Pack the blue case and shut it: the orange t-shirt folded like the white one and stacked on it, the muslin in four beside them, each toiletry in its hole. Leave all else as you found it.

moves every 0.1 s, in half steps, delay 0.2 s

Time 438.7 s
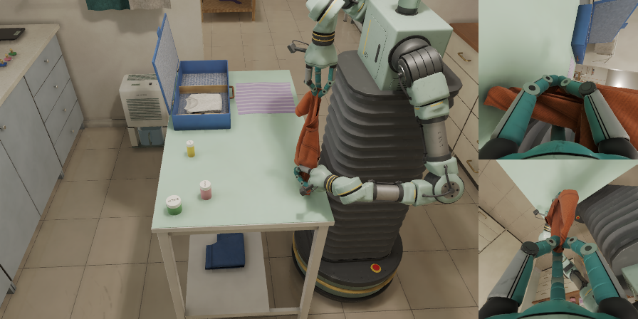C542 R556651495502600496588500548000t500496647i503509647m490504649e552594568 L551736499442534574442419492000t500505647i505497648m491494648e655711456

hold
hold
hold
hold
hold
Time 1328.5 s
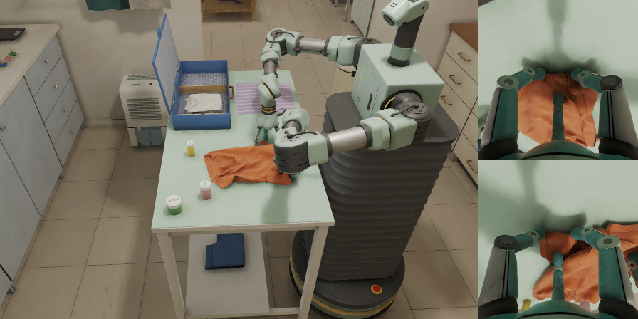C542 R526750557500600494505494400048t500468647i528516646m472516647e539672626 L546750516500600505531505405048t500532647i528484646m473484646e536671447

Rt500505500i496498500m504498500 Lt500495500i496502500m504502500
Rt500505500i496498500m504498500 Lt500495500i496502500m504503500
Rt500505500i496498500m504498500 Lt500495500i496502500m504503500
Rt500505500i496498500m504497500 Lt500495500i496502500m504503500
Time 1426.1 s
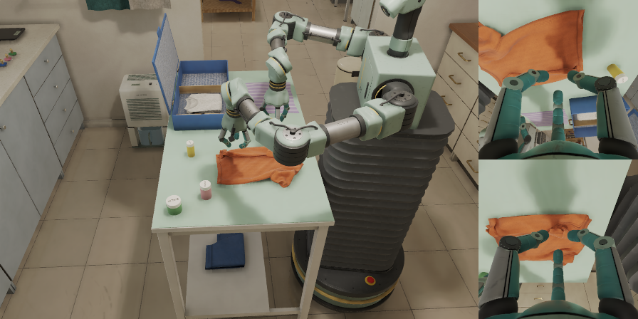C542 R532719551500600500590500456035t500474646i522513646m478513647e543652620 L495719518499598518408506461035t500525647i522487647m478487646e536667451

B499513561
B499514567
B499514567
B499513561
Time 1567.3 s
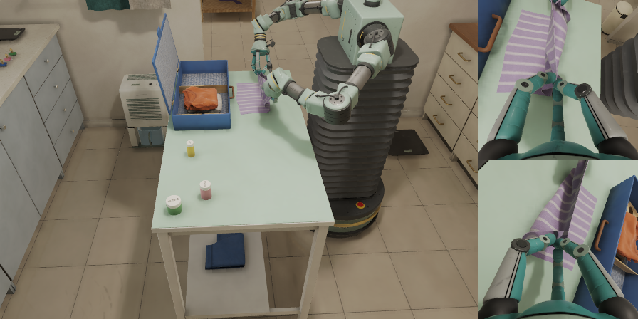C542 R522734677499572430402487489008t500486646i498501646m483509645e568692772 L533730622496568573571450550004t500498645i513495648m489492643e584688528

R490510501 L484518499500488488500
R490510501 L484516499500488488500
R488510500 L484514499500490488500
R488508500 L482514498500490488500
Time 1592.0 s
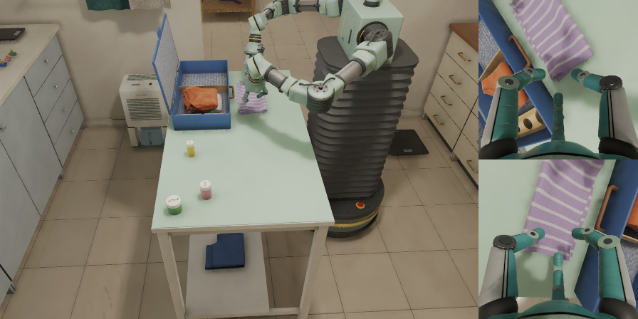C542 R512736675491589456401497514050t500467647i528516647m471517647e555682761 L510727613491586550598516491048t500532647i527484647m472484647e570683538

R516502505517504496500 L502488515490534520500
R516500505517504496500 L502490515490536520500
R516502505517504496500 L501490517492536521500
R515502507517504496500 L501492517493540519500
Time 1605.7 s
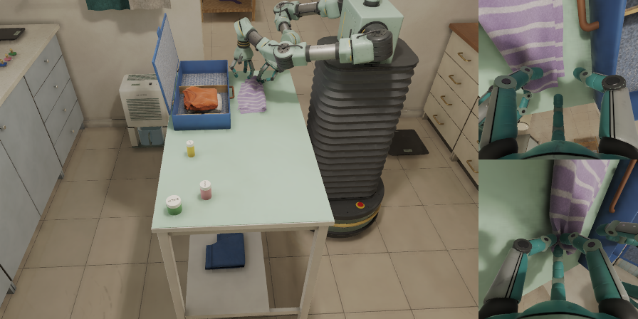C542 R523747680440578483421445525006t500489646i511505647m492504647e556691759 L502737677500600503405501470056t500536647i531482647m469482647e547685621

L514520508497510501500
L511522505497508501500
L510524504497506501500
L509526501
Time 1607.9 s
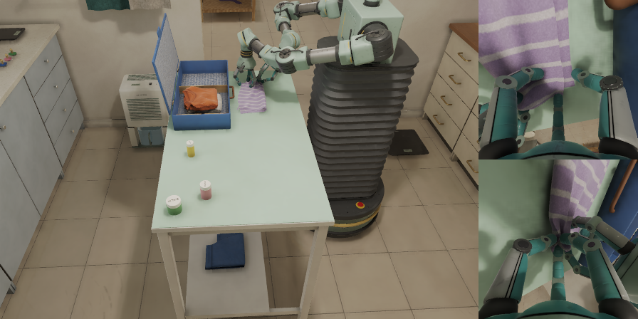C542 R523747680440578483421445525006t500489646i511505647m492505647e556691759 L505751679500600500403500477051t500532647i529483646m470483647e550692625

Lt500495500i496502500m506503499
Lt500495500i496502500m506503499
Lt500495500i496503500m505503500
Lt500495500m504503500
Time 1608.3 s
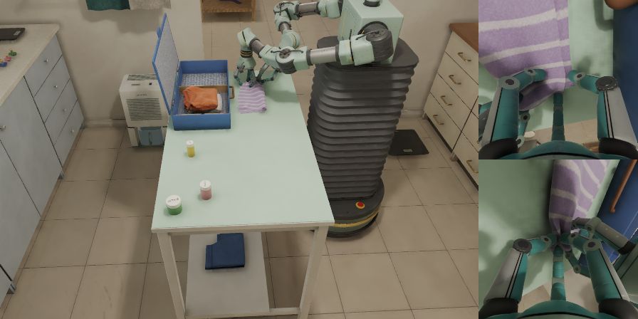C542 R523747680440578483421445525006t500489646i511505647m492505647e556691759 L505751679500600500403500477042t500526647i526484646m473484647e550692625

Lt500495500i496503500m504503500
Lt500495500i496503500m505503500
Lt500495500i496503500
Lt500495500i496503500m505503500
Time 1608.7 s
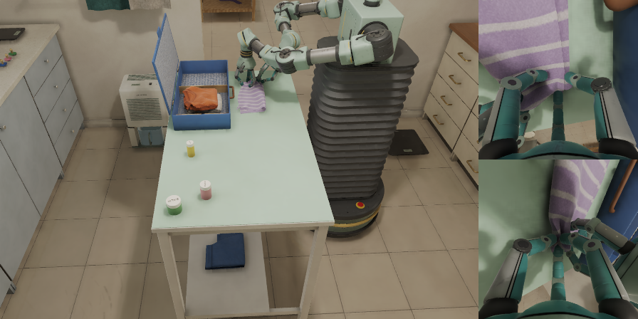C542 R523747680440578483421445525006t500489646i511505647m492505647e556691759 L505751679500600500403500477033t500520647i523486647m477486647e551692625

Lt500494500i495503500m506504499
Lt500494500i495503500m504502499
Lt500494500i495503500m501501499
Lt500494499i495503499
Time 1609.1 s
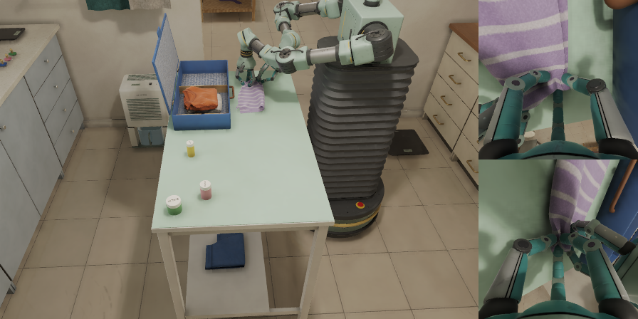C542 R523747680440578483421445525006t500489646i511505647m492504647e556691759 L505751680500600500403500477025t500514647i520489647m480488648e550692625

Lt500493499i495503500
Lt500494499i495503500
Lt500495500i498502500
Lm501500500
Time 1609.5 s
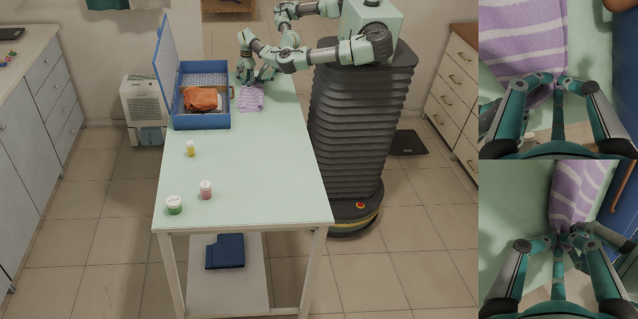C542 R523747680440578483421445525006t500489646i511505647m492505647e556691759 L505751679500600500403499477015t500507647i515491647m481489647e550692625

Lt500497498i494504497m506503498
Lt500493496i489507495m510506496
Lt500493495i489507494m511507495
Lt500493496m508505496
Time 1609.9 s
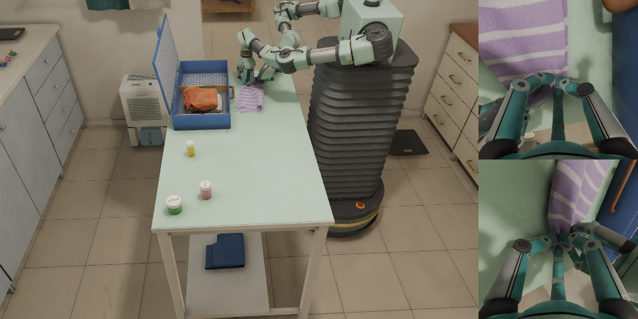C542 R523747680440578483421445525006t500489646i511505647m492505647e556691759 L505751679500600499403499477011t500503647i514492647m482489646e550692625

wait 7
L506496499
R503496499
R503494499 L504492498
L504490498
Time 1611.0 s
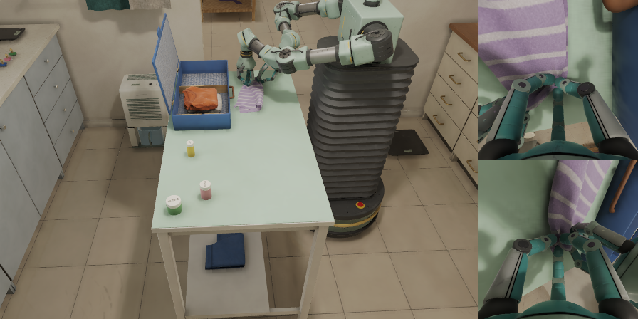C542 R523747680440578483421445525006t500489646i511505647m492505647e556691759 L505751679499600499403499477005t500502646i512492646m487492644e550692625

R504492498501502498500 L504484498502500497500
R502490497500502496500 L502482497503500495500m505503498
R503488495501500494500 L500476496504500493500
R503486495503500492500 L500474493506500494500
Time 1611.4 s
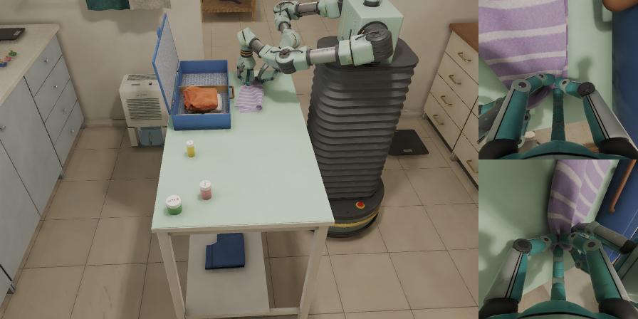C542 R523746680440578483421445525006t500489646i511505647m492505647e556690759 L505750679500600500403500477005t500502646i512492646m487492644e550692625

R504484493503500492500 L501472494507500493500
R504482493505500492500 L501472491509500494500
R505482492505500492500 L501472491509500494500
R504480490506500490500 L500472488509500494500
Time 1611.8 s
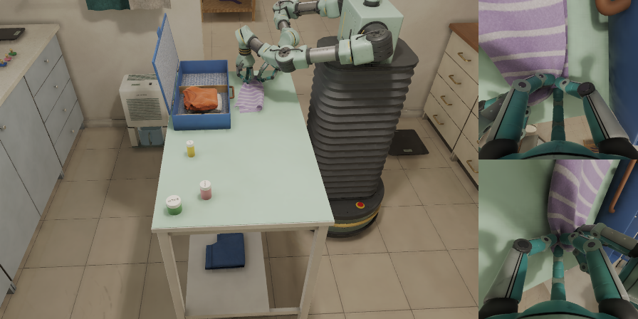C542 R523745680443581484418448525006t500489646i511505647m492505647e555688758 L504747679504600503403504477005t500502646i512492646m487492644e550690624

R504480490505502492500 L502474489508500495500
R504480490505502492500 L502476489508500495500
R503482492504502493500 L504478490507500497500
R503484492503500495500 L504482490505500496500
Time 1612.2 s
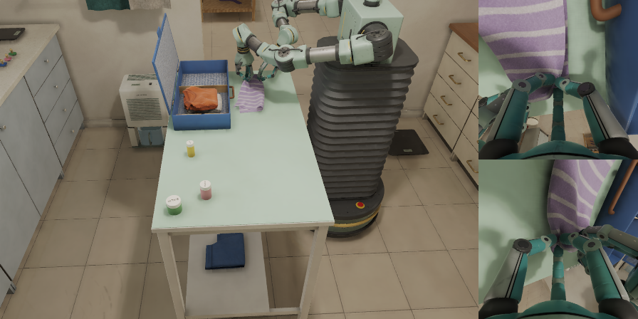C542 R524742679448584486416451524006t500489646i511505647m492505647e552684756 L504743678507599507403509478005t500502646i512492646m487492644e548689622

R503488495502500497500
L503492495
R504496498
hold
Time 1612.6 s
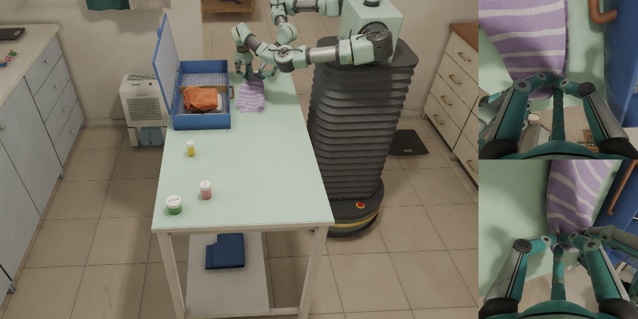C542 R524740678450586488414454523006t500489646i511505647m492505647e550681754 L504740677509599510403512478005t500502646i512492646m487492644e548688620

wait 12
R502496497 L504494498
R503488495503500499500 L503488495502498501500
R503480492504498498500 L504478490503498499500
R503474488506498499500 L502472485506496499500
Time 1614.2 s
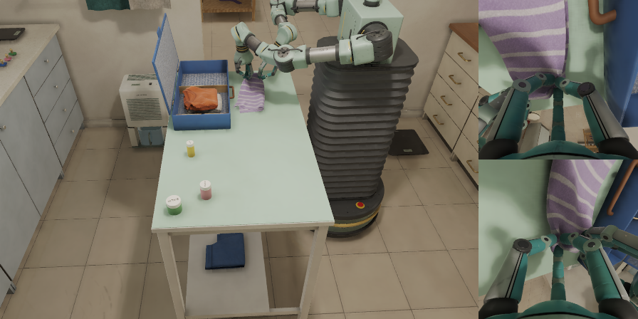C542 R524740678451586488414454523006t500489646i511505647m492505647e550681754 L504740677510599510403512478005t500502646i512492646m487492644e548688620

R504470486507498497500 L503466483506496499500
R502468485507498497500 L503464480506496499500
R502466485507496497500 L503462480506496499500
R502464485507496497500 L503462480506494499500
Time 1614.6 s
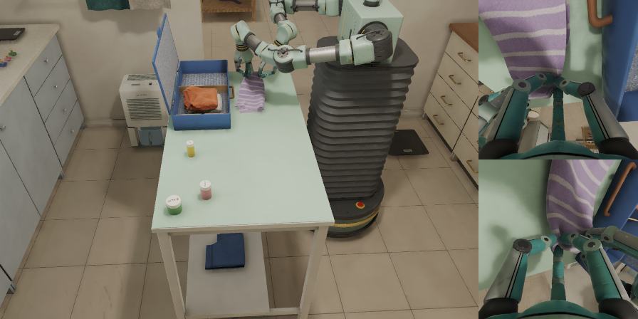C542 R524737677452587490414455521006t500489646i511505647m492505647e548677751 L504737675510599513404513477005t500502646i512492646m487492644e547687617

R503462483507496497500 L503460480507494500500
R503460480509496496500 L504458479508494498500
R503460480509496496500 L503456476508494498500
R503458480509496496500 L504456474508494498500
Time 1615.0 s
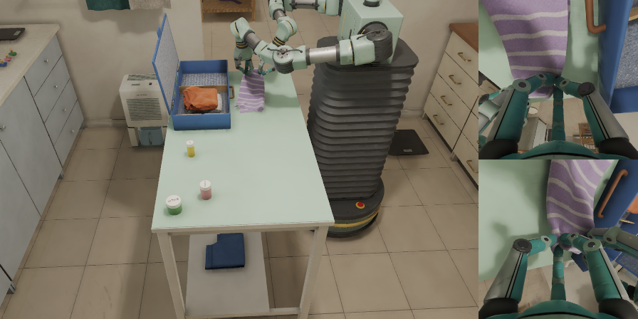C542 R524732674454588492412455518006t500489646i511505647m492505647e545672748 L504731673510598516404514474005t500502646i512492646m487492644e546685612

R503456480509496496500 L505456473508494498500
R504454479508494498500 L505456473508490498500
R503452476510492499500 L505454470510488499500
R504450474510488499500 L504454467510486499500
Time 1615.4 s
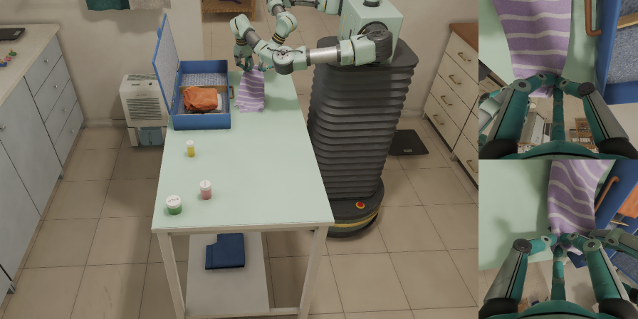C542 R524725672456589496411457514006t500489646i511505647m492505647e543664743 L504724669510597521405516472005t500502646i512492646m487492644e545683606

R503448473510486499500 L506452464512484500500
R502446471509486501500 L505452461512484500500
R502444471511486502500 L507452462512484500500
R502444471511486502500e496462469 L507452459512484500500
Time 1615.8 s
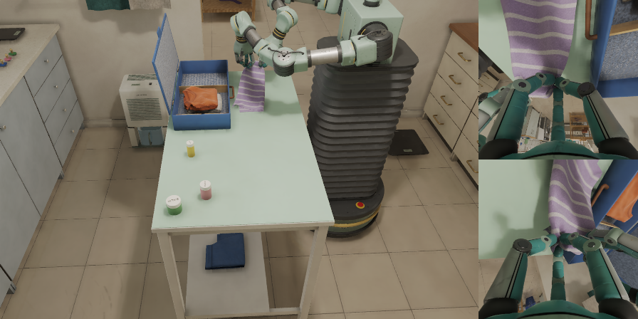C542 R524718668456590498410457506006t500489646i511505647m492504647e542656738 L504717664509596527408518466005t500502646i512492646m487492644e544680598

R501444472511484502500 L507452459512482500500
R501448475512484500500 L507452459512482500500
R501450479511484502500 L504452463512482500500
R501452484509484501500 L505454465512482500500
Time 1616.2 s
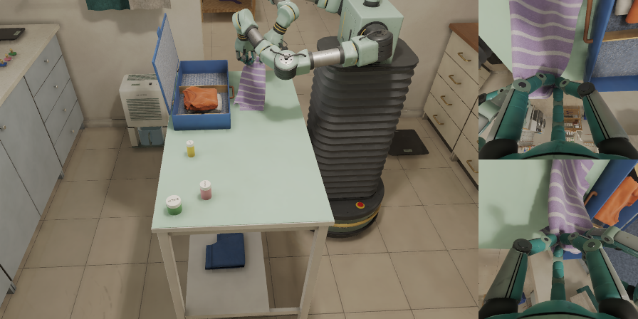C542 R524709663456590499410456496006t500489646i510505647m492504647e541648732 L505710658506594534411520458005t500502646i512492646m487492644e545679588

R500456488508482503500 L506458468512480500500
R496458491507480504500 L506460471510480499500
R498460492508480505500 L506460471507478500500
R495462492508480505500 L505458473506478501500
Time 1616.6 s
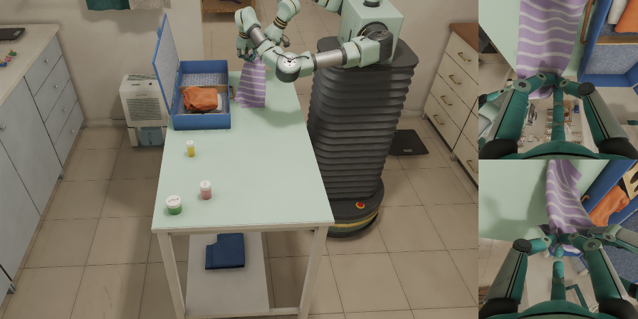C542 R524702660456590500411456486006t500489646i510505647m492505647e541642729 L505703653501591540416523451005t500502646i512492646m487492645e546677579

R495462492507480504500 L506460471506478501500
R494464494507480504500e500502500 L506460471506478501500
R494464494507480504500 L507462474506476501500
R493466496507480504500 L507464474506476501500
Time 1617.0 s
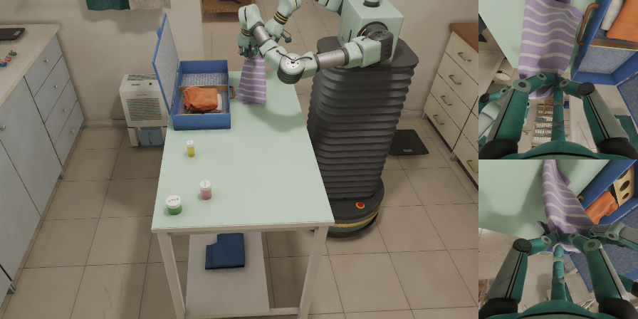C542 R522696659453588499415455474006t500489646i510505647m492505647e542639729 L505696648496590544423525442005t500502646i512492646m487492645e547674573

R492468495507480504500 L508466476506476501500
R492468495506480506500 L507466478507478500500
R490470496507480507500 L506466483509478501500
R492470497508480505500 L507468485508478503500
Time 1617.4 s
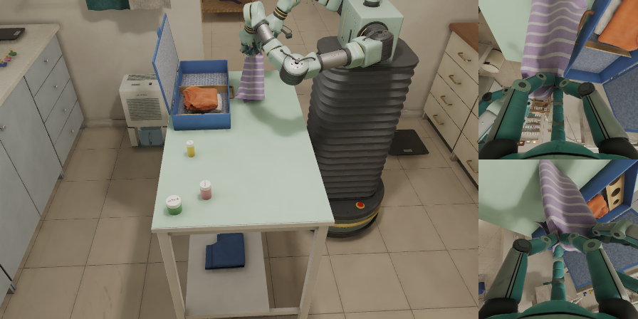C542 R521691658452588497419454462006t500489646i510505647m492505647e543638729 L506691644489588546431527433005t500502646i512492646m487492645e549671567

R491470499508480505500 L506470490506476501500e506498487
R491472499506480506500 L506470494505476503500e505492489
R492474502504480505500 L507472497505478503500e504492490
R492474502503480507500 L506472501505478503500e504484490
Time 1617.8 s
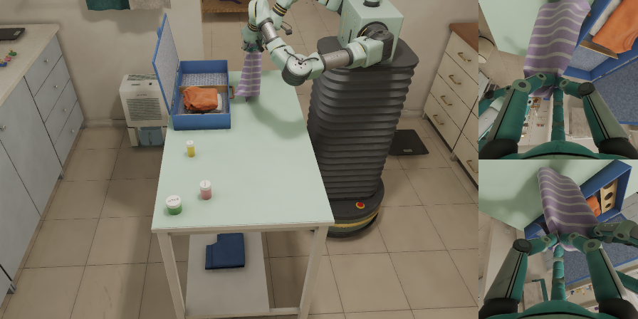C542 R519686657450586495426454452005t500489646i510505647m492505647e543638730 L506686641482586548440529426005t500502646i512492646m487492645e551670562

R491474504503480507500 L506474501502478504500e503486495
R491474504503480507500e497520517 L506472501502478504500
R490476505501480506500 L506474501501478506500
R491482506501480506500 L506478501502478504500
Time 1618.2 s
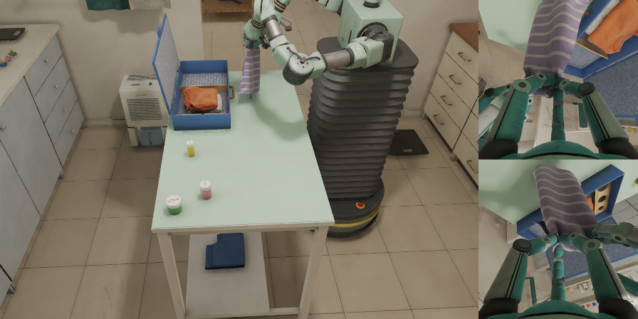C542 R517682657448585491433453442005t500489646i510505647m492504647e543639732 L506682641475584547449530419005t500502646i512492646m487492645e552667560

R490478508501480506500 L505476503502478504500
R490476508501480506500 L505476503502480504500
R489478510501482506500 L505480503501480506500
R489480510501482506500 L505480503501480506500
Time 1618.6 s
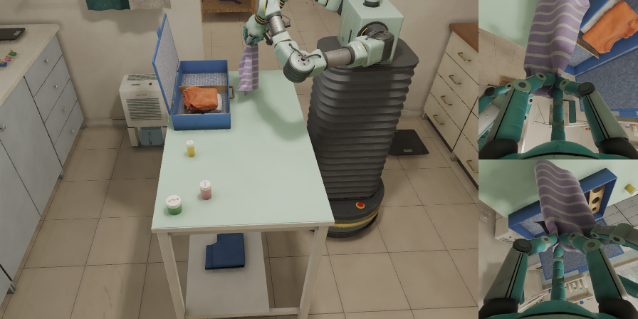C542 R515679658446583486442451435005t500489646i510505646m492504647e543642735 L507678641467583545459530414005t500502646i512492646m487492645e552664560

R489480510503482507500 L505480503501480506500
R489482510502484504500 L506480506502482504500
R489482510502484504500 L506482506502482504500
R491484511502484504500 L506482506501482503500
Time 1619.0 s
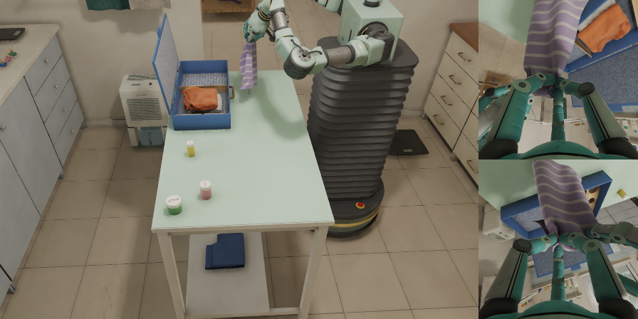C542 R513676659446582481450451429005t500489646i510505646m492504647e544644738 L507675641460582541468530410005t500502646i512492646m487492645e552661560

R491484511501484506500 L506484506501482503500
R491484511501486506500 L505484508501484503500
R491486511501486506500 L505486508502484504500
R491486511501486506500 L505486508502486504500
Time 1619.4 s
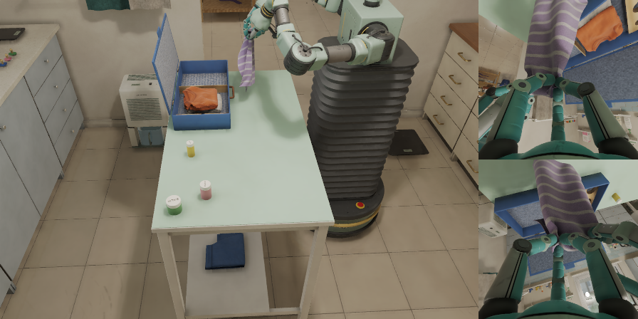C542 R511673661446581477458451424005t500489646i510505646m492504647e544646741 L507673642454581537477530407005t500502646i512492646m487492645e552657560

R491488511502486504500 L506488506501486503500
R492488509501488503500 L504488505501486503500
R492488509501488503500 L505488508501486503500
R494488510501488503500 L505490508501488503500
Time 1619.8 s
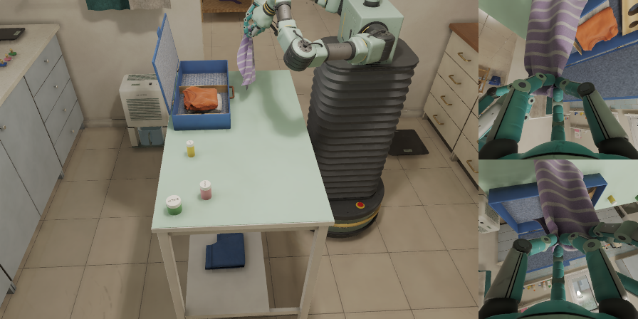C542 R509671662446580473466450420005t500489646i510505646m492504647e545649743 L507671643450579534485531406005t500502646i512492646m487492645e552654561

R494490510502490504500 L505490508501488503500
R495492508502490504500e498524503 L505490508501490503500
R495492508501492503500 L505492508501490503500
R497494505501494503500 L504494505
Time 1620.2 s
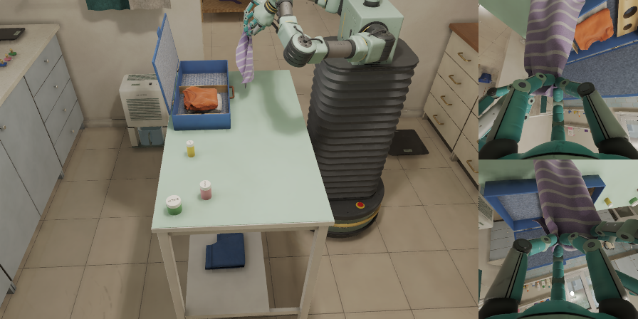C542 R507670664447579470472450418005t500489646i510505646m492504647e545651745 L507669644446579531491531405005t500502646i512492646m487492644e552651563

hold
hold
hold
hold
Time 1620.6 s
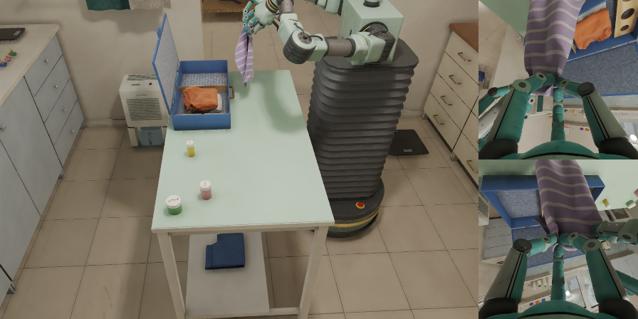C542 R506669665447579469476450417005t500489646i510505646m492504647e545653746 L508669645444578528495531405005t500502646i512492646m487492645e552649564

hold
hold
hold
hold
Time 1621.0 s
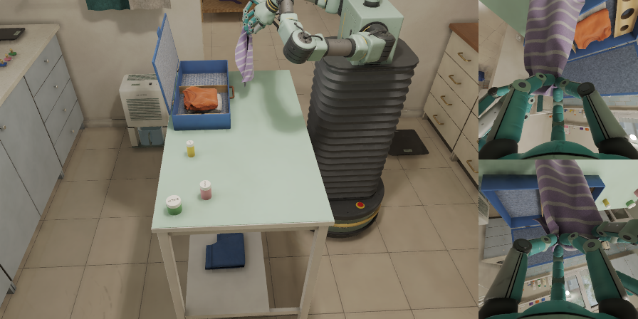C542 R506669665446578469476450417005t500489646i510505646m492504647e545653746 L508669645444578528495531405005t500502646i512492646m487492645e552649564

hold
hold
hold
hold
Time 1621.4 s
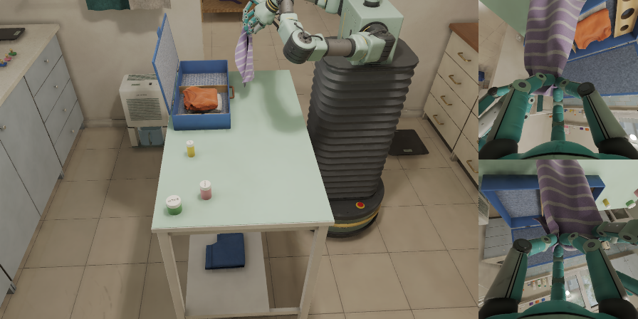C542 R506669665446579469476450417005t500489646i510505646m492504647e545653746 L508669645444578528495531405005t500502646i512492646m487492645e552649564

hold
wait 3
R507498497499498497500 L507498497
R510498495 L511498493501500498500
R517500492499498497500 L517500492502500497500
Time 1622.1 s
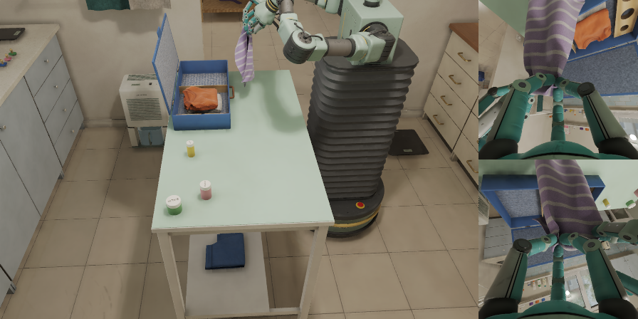C542 R506669665446579469476450417005t500489646i510505646m492504647e545653746 L508669645444578528495531405005t500502646i512492646m487492645e552649564

R518500490499498497500 L518500490503500495500
R521500489500498496500 L521502489503500495500
R519500488500498496500 L521502489503500495500
R521502489500498496500 L521502489501500494500
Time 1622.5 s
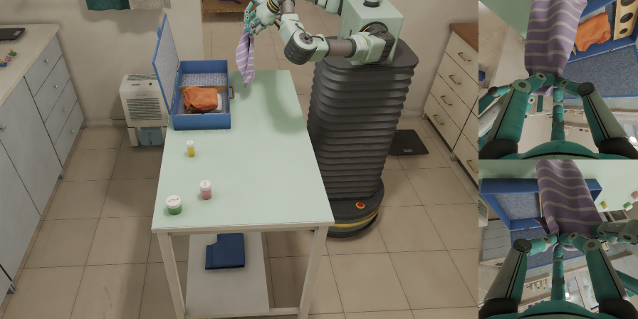C542 R508670664448579468476451416005t500489646i510505646m492504647e545653746 L510669643445579529496532405005t500502646i512492646m487492644e552648563

R522502488500496496500 L521502489501500494500
R522504488500496496500 L524504489503500492500
R522504488499496494500 L524504489
R525504487499498494500 L525504487504498493500
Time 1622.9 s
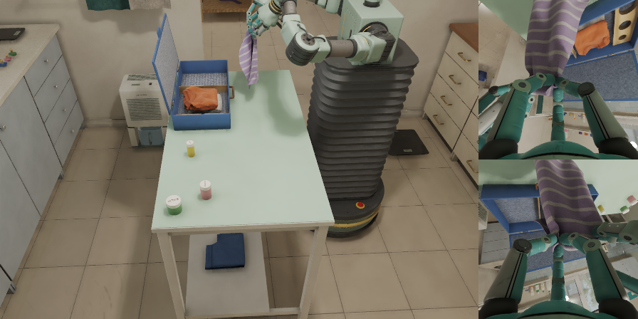C542 R511671662451581467476451416005t500489646i510505646m492504647e545652745 L513670642448580530497533406005t500502646i512492646m487492644e553648560

R525504487500498493500 L525504487503500492500
R525506487501496494500 L525506487503500492500
R525508487500496493500 L525508487503500492500
R525508487500496493500 L525508487503500492500
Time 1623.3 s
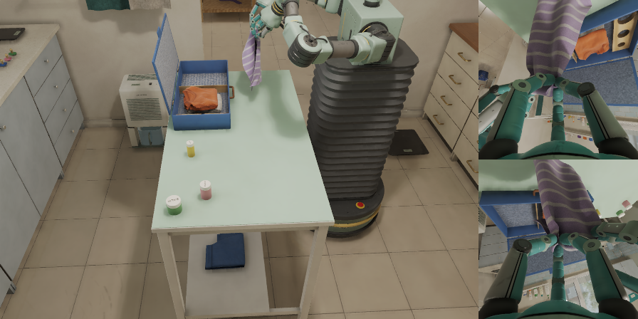C542 R515672660454582466476452416005t500489646i510505646m492504647e544651744 L516671640451581531499535406005t500502646i512492646m487492644e555648557

R526508488500496493500 L526508488503500492500
R527508486500496493500 L526508488504500490500
R527508486499496494500 L527510486504500490500
R527510486499496494500 L527510486504500490500
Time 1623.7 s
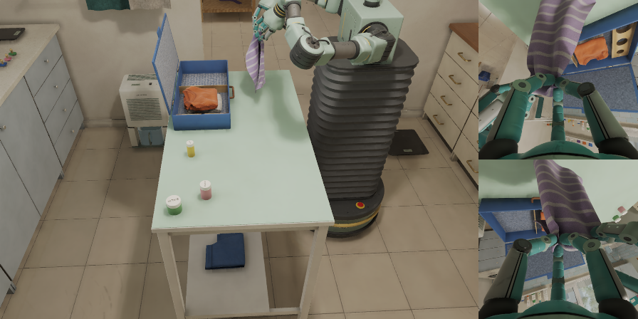C542 R518674658458584465476453415005t500489646i510505646m492504647e544650743 L520673638455583532500536407005t500502646i512492646m487492644e557649554

R526510488500496493500 L529512487504500490500e507520481
R528512489500496493500 L529512487505500492500
R528512489500496493500 L527512486505500492500
R529514487500496493500e493516489 L529514487503500492500
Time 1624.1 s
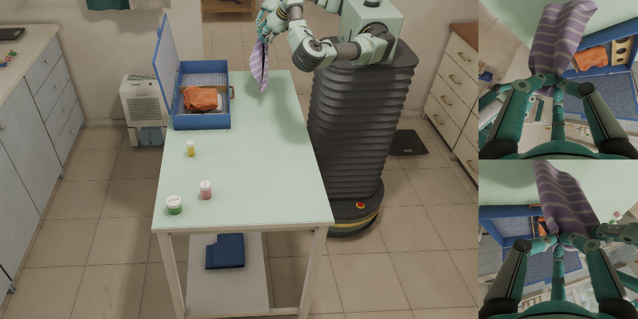C542 R523675655462585464476454415005t500489646i510505646m492504647e544650742 L524675635459585534502539408005t500502646i512492646m487492644e558650551

R529514487500496493500 L529514487503500492500
R529514487500496493500 L531516489501500491500
R531516489500496493500 L532518490501500491500
R533518488500496493500 L535520489501500491500
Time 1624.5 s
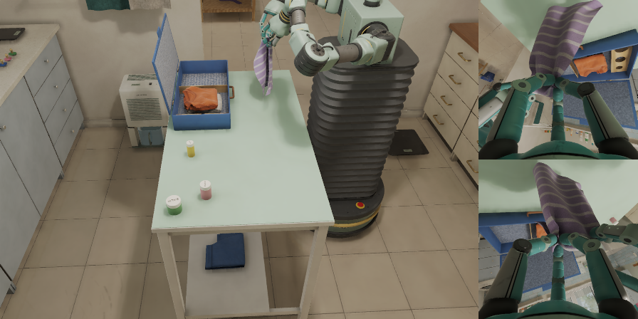C542 R527678653467587463476454414005t500489646i510505646m492504647e543652740 L529678633463586536504540409005t500502646i512492646m487492644e560652548

R536522487497496493500 L536522487503500492500
R536524487497496493500 L536524487503500492500
R536526487499496494500 L535526489503500492500
R533526488500496493500 L532526490501500491500
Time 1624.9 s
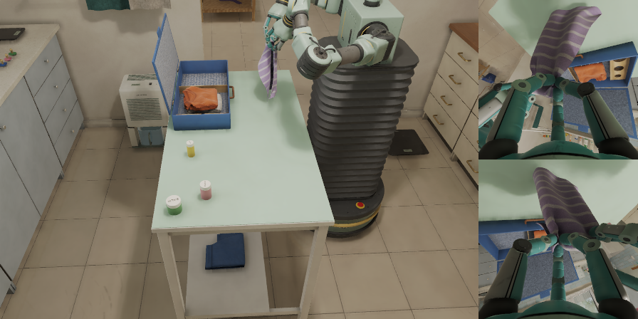C542 R532682651471588462476455414005t500489646i510505646m492504647e542653739 L534681631467587537506541409005t500502646i512492646m487492644e562653545

R532526490500496493500 L532526490500500493500
R529526492498498492500 L530526490500500493500
R528524494497498493500 L526526493500500493500
R525524494497496493500 L519524496503500492500
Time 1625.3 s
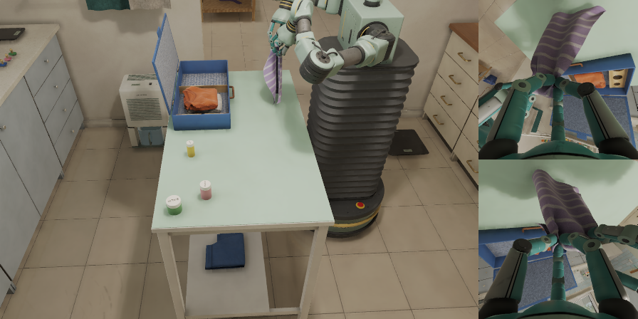C542 R537686649475589461476455414005t500489646i510505646m492504647e541655737 L539686629471588537508541409005t500502646i512492646m487492644e564656542

R518522497499496494500 L513522499503500492500
R509522501500500496500e497532501 L506518501501502494500
R504520505500504496500 L499516506499506497500
R496518514499508497500 L490514515500508500500
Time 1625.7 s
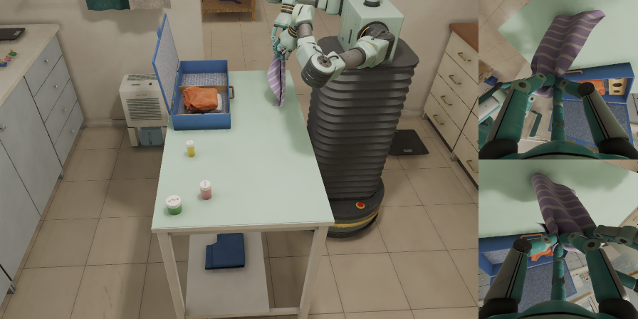C542 R541691648479589460476455414005t500489646i510505646m492504647e541659737 L542690628475589538510542410005t500502646i512492646m487492644e566659540

R491514522500510500500 L483514523500510500500
R485514531500512500500 L478512531500512500500
R482514536500512500500e507512519 L474512534500512500500e472530534
R479514537500512500500 L472510534500510500500
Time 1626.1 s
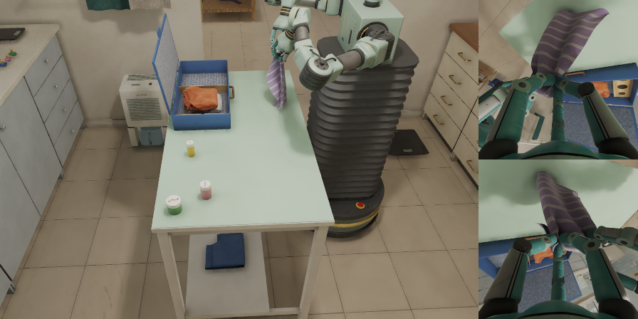C542 R540694650478589461472456415005t500489646i510505646m492504647e541662738 L540693630477589539506542409005t500502646i512492646m487492644e564662541

R478514536500512500500 L470512533500510500500
R476514530 L470512529500508500500
R478516524499506502500 L474514524500508500500
R477516518 L475516517500504500500
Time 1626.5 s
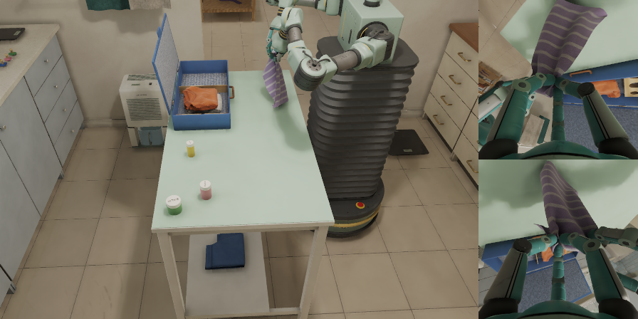C542 R536697656476589462466456417005t500489646i510505646m492504647e543664743 L535696636480589541500542409005t500502646i512492646m487492644e560665547

R479518515 L474516515
R477518514502500501500 L475518513500498500500
R476518511502498501500 L475518513
R475520510 L476518511
